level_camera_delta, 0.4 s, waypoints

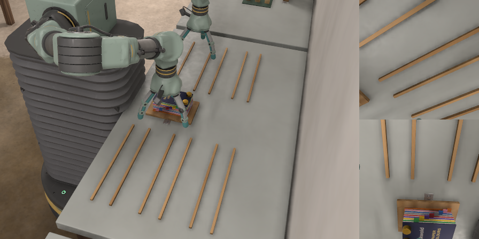R -23 822 902, 1 100 1, -72 0 70, 142, tips 0 -81 147, 71 41 146, -71 41 146. L 89 847 1301, 0 100 0, 29 0 96, 142, tips 0 83 146, 71 -41 147, -71 -41 147. Base. Camera 968, 1 69 72, 100 -2 0

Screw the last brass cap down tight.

R467500425499488500500t500499500i500500500m500500500 L500500499t500500500i500501500m500500500 B500500500
